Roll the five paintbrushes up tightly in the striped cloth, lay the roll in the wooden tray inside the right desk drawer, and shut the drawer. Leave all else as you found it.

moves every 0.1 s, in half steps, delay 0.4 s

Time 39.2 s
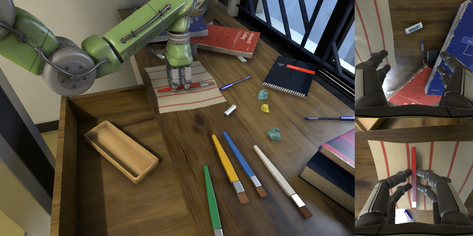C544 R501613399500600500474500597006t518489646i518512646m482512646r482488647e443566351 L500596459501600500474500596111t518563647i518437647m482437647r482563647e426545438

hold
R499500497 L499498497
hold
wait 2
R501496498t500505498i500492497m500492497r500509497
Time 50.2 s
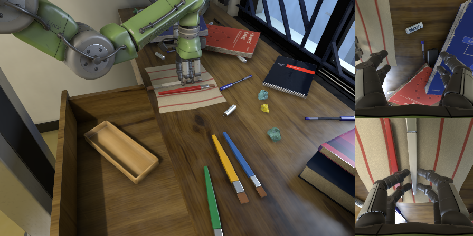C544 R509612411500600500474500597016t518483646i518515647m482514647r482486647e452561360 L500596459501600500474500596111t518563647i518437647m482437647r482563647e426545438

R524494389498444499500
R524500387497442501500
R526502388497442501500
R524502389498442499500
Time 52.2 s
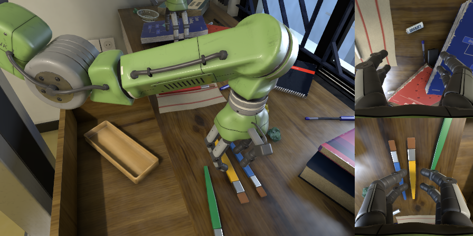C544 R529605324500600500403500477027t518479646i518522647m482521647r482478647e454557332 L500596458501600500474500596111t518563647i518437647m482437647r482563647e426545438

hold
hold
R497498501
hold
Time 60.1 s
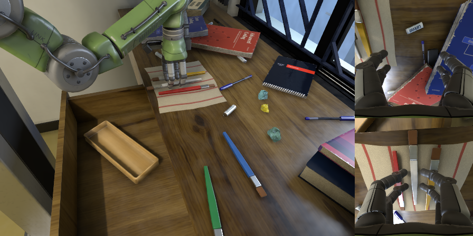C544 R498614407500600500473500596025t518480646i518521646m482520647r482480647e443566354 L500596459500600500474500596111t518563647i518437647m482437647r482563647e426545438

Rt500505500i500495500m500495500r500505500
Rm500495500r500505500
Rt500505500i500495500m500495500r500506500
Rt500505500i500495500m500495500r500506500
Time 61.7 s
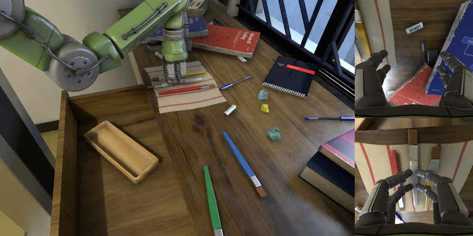C544 R499612408500600500473500596005t518490645i518512646m482512646r482491645e444565355 L500596459501600500474500596111t518563647i518437647m482437647r482563647e426545438

R506504501
hold
hold
hold
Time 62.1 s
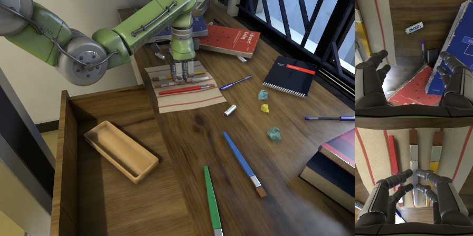C544 R505613409500600500473500596005t518491644i518512646m482512646r482491645e448564358 L500596459501600500474500596111t518563647i518437647m482437647r482563647e426545438

R499502497r500512495
R499498497t500502499i500491496m500491496r500507497
R499498497t500494501i500501499m500501499r500496500
Rt500489502i500508501m500508500r500489502
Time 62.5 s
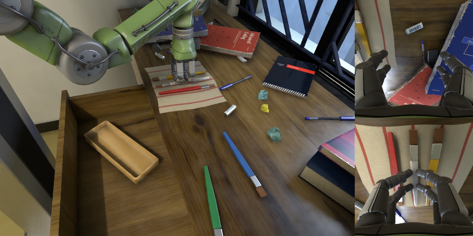C544 R505613409500600501473499596005t518491644i518512646m482512646r482491645e448564358 L500596459501600500474500596111t518563647i518437647m482437647r482563647e426545438

R496498498t500489502i500510501m500510501r500488502
R496490498
R498472495500498500500t500498501m500504501
R503454484500492500500i500501500m500501500
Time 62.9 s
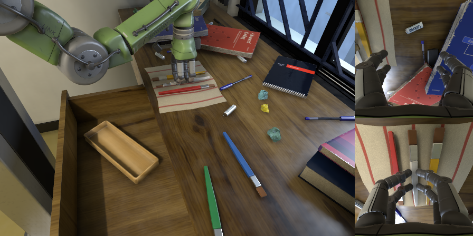C544 R505613409500600500473500596009t518487645i518512645m482512646r482489645e449564358 L500596459500600500474500596111t518563647i518437647m482437647r482563647e426545438

R519456453500474500500
R532470422500456500500
R540488401499446502500
R541496393498442499500
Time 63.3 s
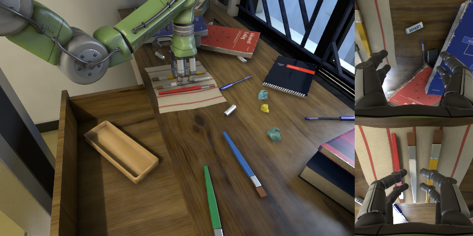C544 R505609408500600500472500596027t518479647i518521646m482521647r482479647e449563358 L500596459501600500474500596111t518563647i518437647m482437647r482563647e426545438

R542500392498440499500
R543502394498440499500
R543502394498440499500
R543500394498440499500
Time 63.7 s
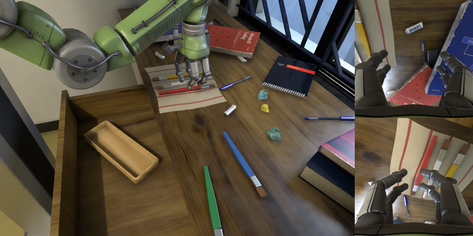C544 R513604389500600501439499579026t518479647i518521646m482521647r482479647e449562350 L500596459501600500474500596111t518563647i518437647m482437647r482563647e426545438

R543500394498440499500
R543500394498440499500
R541500393499440497500
R543500394499440497500
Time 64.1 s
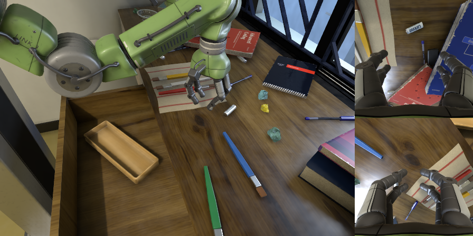C544 R521604369500600501414499550026t518479647i518521646m482521647r482479647e450561345 L500596459501600500474500596111t518563647i518437647m482437647r482563647e426545438

R541500398498442499500
R538498405498446499500
R529500423498456499500
R519500447499470497500
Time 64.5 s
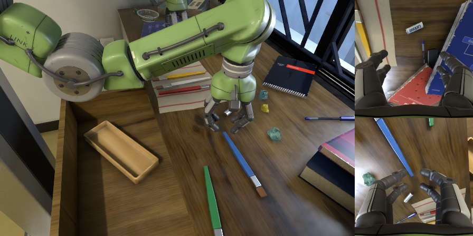C544 R531605347500600501400500509026t518479647i518521646m482521647r482479647e455559339 L500596459501600500474500596111t518563647i518437647m482437647r482563647e426545438

R511498474499484497500
R502496492
hold
hold
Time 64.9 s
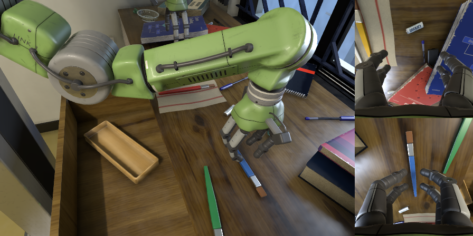C544 R539605327500600501404500472026t518479647i518521646m482521647r482479647e463555332 L500596458501600500474500596111t518563647i518437647m482437647r482563647e426545438

hold
hold
R499500502
R498498504
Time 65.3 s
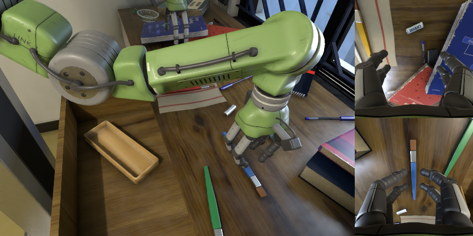C544 R539605326500600500405500469026t518479647i518521646m482521647r482479647e463555332 L500596458501600500474500596111t518563647i518437647m482437647r482563647e426545438

hold
hold
hold
R496514503
R496528503
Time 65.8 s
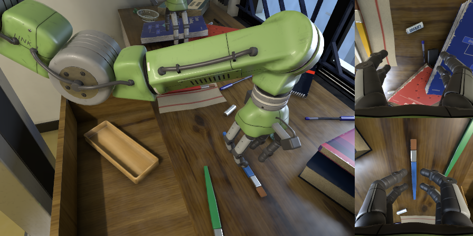C544 R539605326500600500405500469026t518479647i518521646m482521647r482479647e463555332 L500596458500600500474500596111t518563647i518437647m482437647r482563647e426545438

R496532503
R496530503500502500500
R495528502
R497522501
R498512499
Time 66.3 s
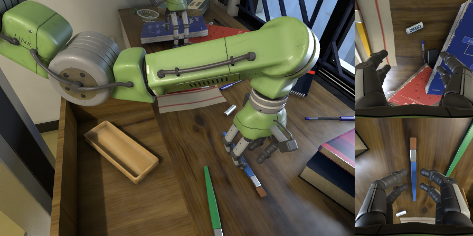C544 R539609327500600500405500469026t518479647i518521646m482521647r482479647e463556332 L500596458501600500474500596111t518563647i518437647m482437647r482563647e426545438

R498502499
Rt500499500
hold
Rt500503500i500498500m500497500r500503500
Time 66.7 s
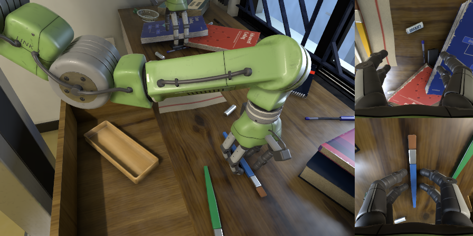C544 R539614327500600500405500470026t518479647i518521646m482521647r482479647e462557333 L500596458501600500474500596111t518563647i518437647m482437647r482563647e426545438

Rt500505500i500496500m500495500r500505500
Rt500506500i500496500
Rt500506500i500496500m500495500r500505500
Rt500506500i500496500m500495500r500505500
Rt500506500i500496500m500495500r500505500
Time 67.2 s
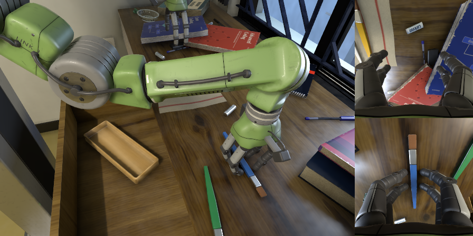C544 R539614327500600500405500470025t518480647i518521646m482521646r482479647e462557332 L500596459501600500474500596111t518563647i518437647m482437647r482563647e426545438

Rt500506500i500496500m500495500r500505500
Rt500503499i500497499m500496499r500504499
Rt500507496i500490496m500490495r500510495
Rt500511494i500484493m500484492r500516492
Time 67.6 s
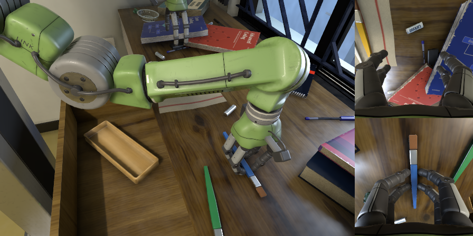C544 R539614327501600500405501470014t518486647i518516646m482515647r482485647e462557332 L500596459501600500474500596111t518563647i518437647m482437647r482563647e426545438

R497498501t500512494i500483493m500483492r500516492
R497476501t500511495i500484493r500515493
R496452504500502500500
R485438526500516500500
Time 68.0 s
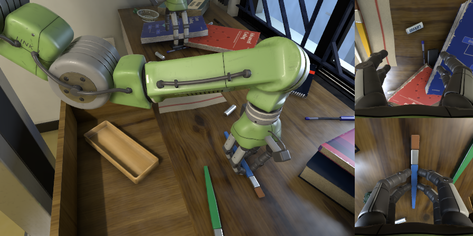C544 R539614327500600500405500470009t518489646i518514646m482513646r482488646e462557332 L500596458501600500474500596111t518563647i518437647m482437647r482563647e426545438

R473440551500532500500
R463460575500548500500
R456484594500560500500
R452498601501564503500
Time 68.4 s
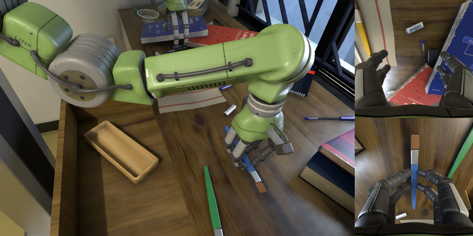C544 R538606329500600500403500475009t518489646i518514646m482513646r482488646e461556333 L500596458500600500474500596111t518563647i518437647m482437647r482563647e426545438

R452500601501564503500
R452500601502564501500
R450500600502564501500
R451500599502564501500
